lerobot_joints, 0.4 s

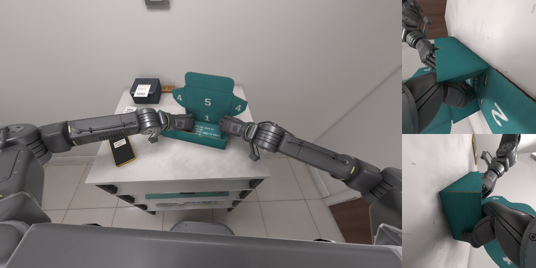R joints 46 51 -68 123 24 -40 -12, 503 -84 888, 71 -3 -70, 16 98 11, 13, tips 12 28 103, 18 55 104, 3 52 104, -10 55 102, -23 56 92. L joints 66 51 -91 111 48 -23 -43, 535 84 868, 77 -9 -63, 18 98 8, 0, tips 14 -36 103, 15 -47 105, 4 -43 106, -10 -39 101, -23 -41 91. Torso joints 695. Base. Camera 125 4 1356, 59 3 -81, 6 -100 0
{"right_j1.pos": 45.7, "right_j2.pos": 51.3, "right_j3.pos": -68.3, "right_j4.pos": 123.4, "right_j5.pos": 24.4, "right_j6.pos": -40.3, "right_j7.pos": -11.6, "right_grip.pos": 17, "right_thumb_x.pos": 11.9, "right_thumb_y.pos": 27.6, "right_thumb_z.pos": 103.2, "right_index_x.pos": 17.6, "right_index_y.pos": 54.7, "right_index_z.pos": 103.7, "right_middle_x.pos": 3.3, "right_middle_y.pos": 52.3, "right_middle_z.pos": 103.5, "right_ring_x.pos": -10.3, "right_ring_y.pos": 54.7, "right_ring_z.pos": 101.6, "right_little_x.pos": -23.1, "right_little_y.pos": 56.3, "right_little_z.pos": 91.6, "left_j1.pos": 66.5, "left_j2.pos": 51.0, "left_j3.pos": -90.6, "left_j4.pos": 111.0, "left_j5.pos": 48.1, "left_j6.pos": -23.3, "left_j7.pos": -43.0, "left_grip.pos": 0, "left_thumb_x.pos": 14.2, "left_thumb_y.pos": -36.5, "left_thumb_z.pos": 103.1, "left_index_x.pos": 15.2, "left_index_y.pos": -47.0, "left_index_z.pos": 105.3, "left_middle_x.pos": 4.3, "left_middle_y.pos": -42.9, "left_middle_z.pos": 105.8, "left_ring_x.pos": -9.9, "left_ring_y.pos": -39.5, "left_ring_z.pos": 101.4, "left_little_x.pos": -22.8, "left_little_y.pos": -41.0, "left_little_z.pos": 91.2, "t1.pos": 695.2, "forward.pos": 0.0, "left.pos": 0.0, "turn_left.pos": 0.0}

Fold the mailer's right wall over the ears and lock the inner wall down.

{"right_j1.pos": 48.7, "right_j2.pos": 49.4, "right_j3.pos": -70.8, "right_j4.pos": 122.9, "right_j5.pos": 25.9, "right_j6.pos": -46.7, "right_j7.pos": -14.7, "right_grip.pos": 0, "right_thumb_x.pos": 17.9, "right_thumb_y.pos": 60.3, "right_thumb_z.pos": 85.3, "right_index_x.pos": 16.9, "right_index_y.pos": 43.6, "right_index_z.pos": 100.2, "right_middle_x.pos": 3.6, "right_middle_y.pos": 44.0, "right_middle_z.pos": 99.6, "right_ring_x.pos": -10.3, "right_ring_y.pos": 54.6, "right_ring_z.pos": 101.7, "right_little_x.pos": -23.0, "right_little_y.pos": 56.1, "right_little_z.pos": 91.6, "left_j1.pos": 65.5, "left_j2.pos": 50.5, "left_j3.pos": -90.0, "left_j4.pos": 110.6, "left_j5.pos": 46.5, "left_j6.pos": -23.5, "left_j7.pos": -42.3, "left_grip.pos": 0, "left_thumb_x.pos": 11.2, "left_thumb_y.pos": -62.5, "left_thumb_z.pos": 89.1, "left_index_x.pos": 16.9, "left_index_y.pos": -26.9, "left_index_z.pos": 95.3, "left_middle_x.pos": 3.9, "left_middle_y.pos": -37.6, "left_middle_z.pos": 102.8, "left_ring_x.pos": -9.7, "left_ring_y.pos": -38.3, "left_ring_z.pos": 100.9, "left_little_x.pos": -22.7, "left_little_y.pos": -40.9, "left_little_z.pos": 91.2, "t1.pos": 695.0, "forward.pos": 0.0, "left.pos": -0.2, "turn_left.pos": 0.0}
